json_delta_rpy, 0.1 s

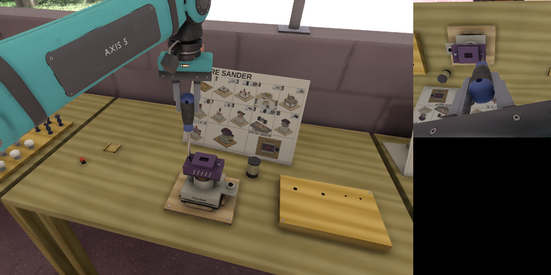R 576 -74 1152, 0 0 -100, -38 93 0, 31. Camera 138 -316 1434, 73 32 -60, 41 -91 1

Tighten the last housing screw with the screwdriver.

{"arm": {"position": {"x": -0.4, "y": 0.2, "z": -0.1}, "rotation": {"roll": -0.1, "pitch": 0.0, "yaw": -12.0}, "grip": 0.20}}
